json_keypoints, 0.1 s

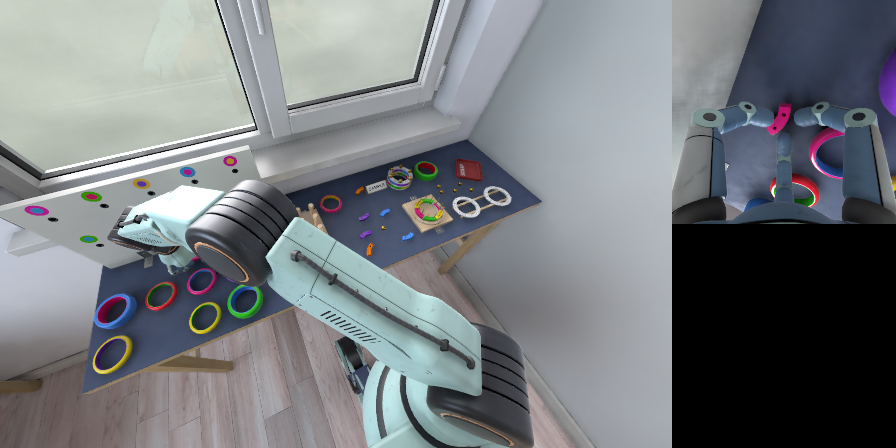R 482 459 7, 21 0 -98, -98 0 -21, 26, tips 0 -21 132, 18 10 133, -18 11 132. Base. Camera 43 182 640, 51 -22 -83, -39 -92 0
{"arm": {"points": [456.5, 459.4, 124.0, 504.5, 459.1, 11.7, 459.5, 458.9, 1.9], "thumb": [0.0, -20.9, 132.3], "index": [18.4, 10.4, 132.7], "middle": [-18.1, 10.6, 132.5]}, "base": [0.0, 0.0, 0.000]}

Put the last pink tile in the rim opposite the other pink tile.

{"arm": {"points": [457.2, 459.8, 119.3, 505.4, 459.7, 7.0, 460.4, 459.5, -2.9], "index": [18.7, 10.1, 132.2], "middle": [-18.4, 10.7, 132.7]}, "base": [0.0, -0.1, 0.000]}
